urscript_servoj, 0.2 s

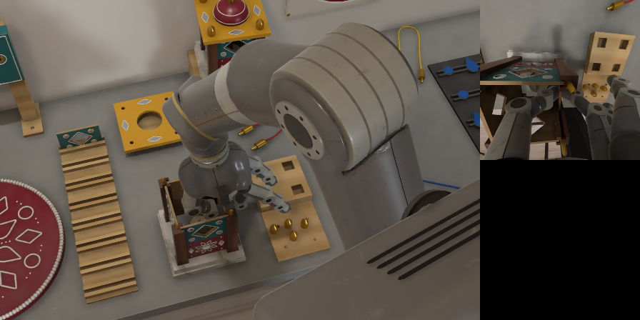R joints -29 19 -20 127 -11 44 101, 461 49 910, -2 -11 -99, -22 -97 11, 0, tips 0 -12 175, 30 95 176, 0 9 177, -30 99 175. Torso joints 739. Base. Camera -82 334 1931, 50 -29 -82, -49 -87 1
servoj([-0.5143, 0.3245, -0.3531, 2.2161, -0.1918, 0.7683, 1.7607])
rq_move(255)
set_thumb([0.000, -0.012, 0.175])
set_index([0.030, 0.095, 0.176])
set_middle([0.000, 0.009, 0.177])
set_ring([-0.030, 0.099, 0.175])
set_torso([0.739])
set_base([0.000, 0.000, 0.0000])

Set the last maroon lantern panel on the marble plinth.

servoj([-0.5110, 0.3292, -0.3519, 2.2206, -0.1844, 0.7531, 1.7609])
set_thumb([0.000, 0.007, 0.165])
set_index([0.030, 0.094, 0.177])
set_middle([0.000, -0.021, 0.160])
set_base([0.000, 0.000, 0.0002])
